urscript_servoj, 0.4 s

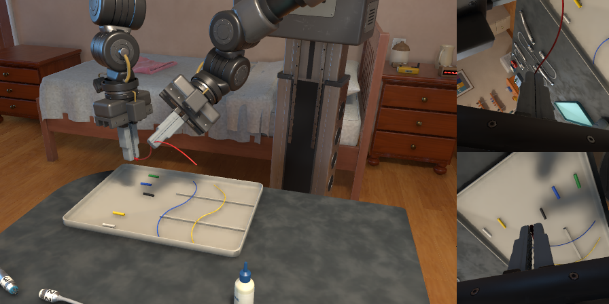R joints 95 15 -120 77 -58 13 -112, 598 -155 107, 0 9 -100, -100 6 0, 5. L joints 94 -5 -124 93 -41 -56 39, 629 -62 169, 83 -24 -51, -23 67 -70, 0. Torso joints 747. Base. Camera 1160 374 464, -80 -43 -42, -48 88 2
servoj([1.6566, 0.2641, -2.0953, 1.3422, -1.0145, 0.2251, -1.9599]) # right
rq_move(244) # right
servoj([1.6428, -0.0888, -2.1723, 1.6210, -0.7166, -0.9744, 0.6720]) # left
rq_move(255) # left
set_torso([0.747])
set_base([0.000, 0.000, 0.0000])

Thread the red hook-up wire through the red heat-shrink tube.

rq_move(238) # right
servoj([1.6392, -0.0936, -2.1693, 1.6137, -0.7104, -0.9736, 0.6708]) # left
set_base([0.000, 0.000, 0.0002])
